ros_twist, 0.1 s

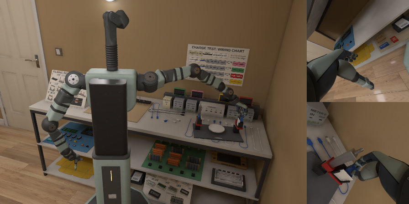R 167 -858 948, -12 -10 -99, -14 -98 12, 7, tips 12 29 104, 19 48 105, 5 49 105, -8 36 47. L 167 303 528, 1 -2 -100, -100 0 -1, 81, tips 13 10 103, 18 -89 104, 3 -90 105, -11 -90 102. Base. Camera -1144 -175 1620, 91 -5 -40, -4 -100 3

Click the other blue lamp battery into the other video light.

right_twist: {linear: {x: 0.010, y: 0.000, z: 0.001}, angular: {x: 0.07, y: -0.05, z: 0.00}}
right_gripper: {position: 0.000}
right_thumb: {thumb_x: 0.000, thumb_y: 0.000, thumb_z: 0.000}
right_index: {index_x: 0.000, index_y: 0.000, index_z: 0.000}
right_middle: {middle_x: 0.000, middle_y: 0.000, middle_z: 0.000}
right_ring: {ring_x: 0.000, ring_y: 0.000, ring_z: 0.000}
left_twist: {linear: {x: 0.000, y: 0.000, z: 0.000}, angular: {x: 0.00, y: 0.00, z: 0.00}}
left_gripper: {position: 0.081}
left_thumb: {thumb_x: 0.000, thumb_y: 0.000, thumb_z: 0.000}
left_index: {index_x: 0.000, index_y: 0.000, index_z: 0.000}
left_middle: {middle_x: 0.000, middle_y: 0.000, middle_z: 0.000}
left_ring: {ring_x: 0.000, ring_y: 0.000, ring_z: 0.000}
cmd_vel: {linear: {x: 0.000, y: 0.000}, angular: {z: 0.00}}
